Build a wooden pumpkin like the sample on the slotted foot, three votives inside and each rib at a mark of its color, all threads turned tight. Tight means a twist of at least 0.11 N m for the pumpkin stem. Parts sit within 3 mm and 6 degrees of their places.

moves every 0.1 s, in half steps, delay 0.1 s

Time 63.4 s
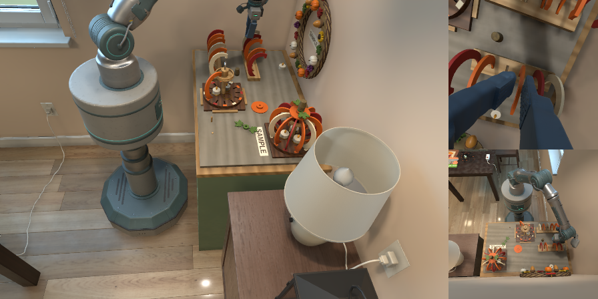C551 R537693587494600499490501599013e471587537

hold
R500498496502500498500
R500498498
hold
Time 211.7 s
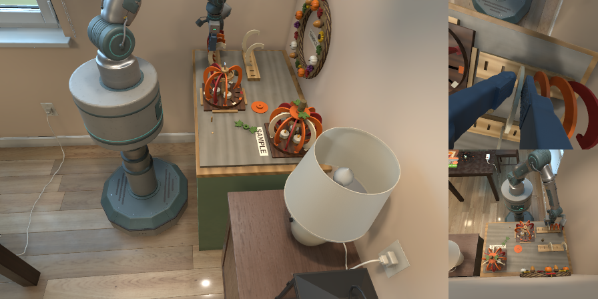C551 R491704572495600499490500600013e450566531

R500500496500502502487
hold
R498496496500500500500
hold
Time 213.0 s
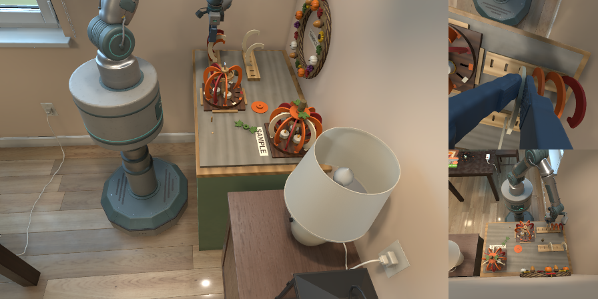C551 R491692572495600500491500600005e445562527

R517442452502464500500
R527450425502442500500
R535450404502424500500
R537450394502416498500
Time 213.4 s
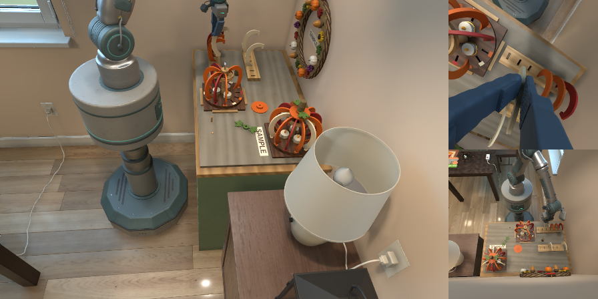C551 R496679560495600500458498591005e440556517

R537452392502414498500
R537454392500414498500
R539458390500414498500
R539460390500412498500
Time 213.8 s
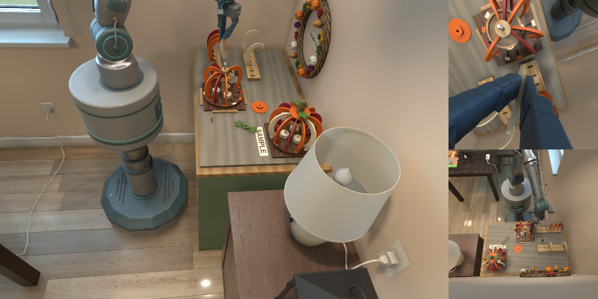C551 R504670538497600500412497548005e437551505

R539462388498412498500
R541466387498412498500
R541470389498412498500
R538480398498418498500
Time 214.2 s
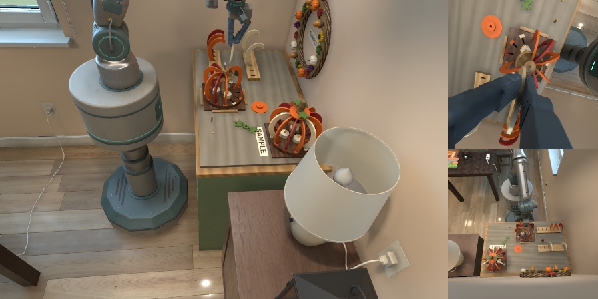C551 R513662514498600501401498484005e435549496

R531494410498428498500
R520522442498452500500
R509552473498478500500
R503584494498492498500
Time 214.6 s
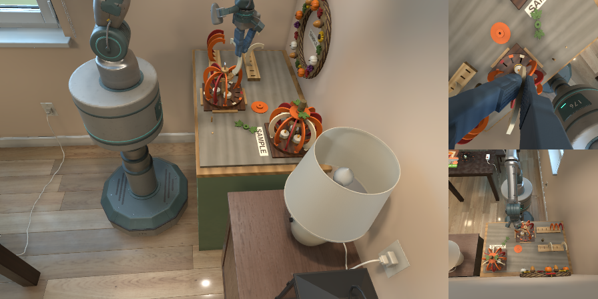C551 R519664498498600500418499443005e438550491

R500606500
R498610500
R496604500
R496582500
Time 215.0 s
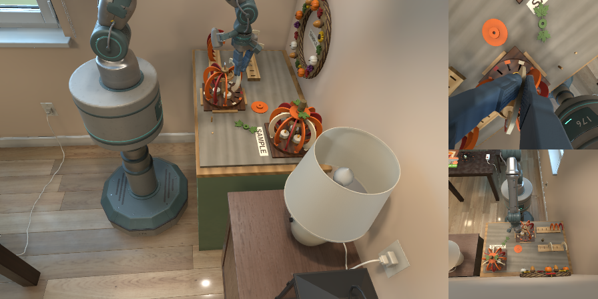C551 R520686498498600499419498442005e450556492

R498556500
R496526500
R496506498
hold
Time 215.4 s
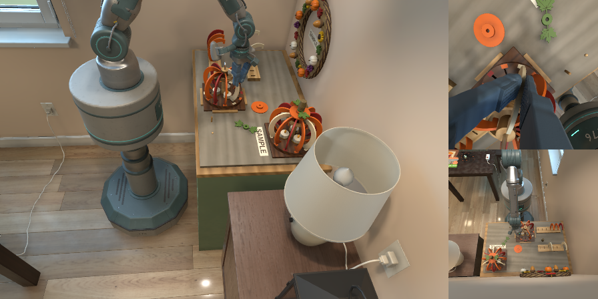C551 R519697498499600499419499442005e459560493

R500498500
hold
R500502502
R500504502
